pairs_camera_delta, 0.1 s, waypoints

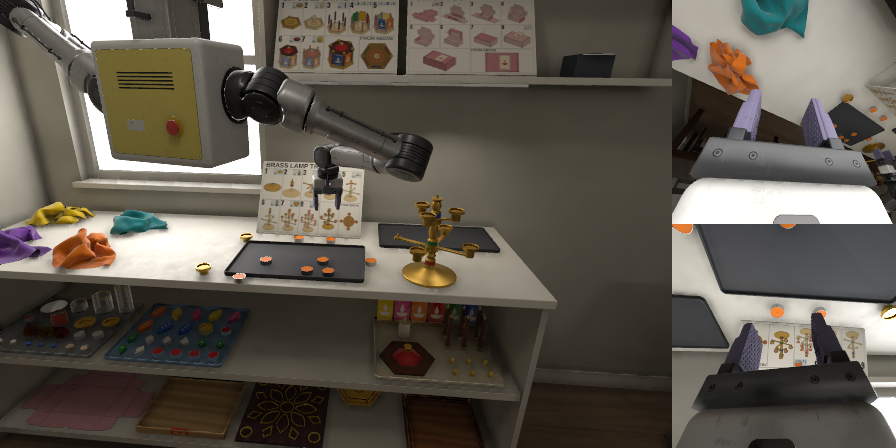R -32 -65 1285, -4 89 46, -98 5 -18, 62. L -739 -320 1381, -2 94 35, 95 -10 30, 52. Base. Camera 570, 1 -94 -35

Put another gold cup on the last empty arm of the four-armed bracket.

R: position x=-131 y=+26 z=+56 rotation rx=+3.7 ry=-7.0 rz=-1.5 | L: position x=+0 y=+0 z=+0 rotation rx=+0.0 ry=+0.0 rz=-0.1 | base forward=+0 left=+0 turn_left=+0.0
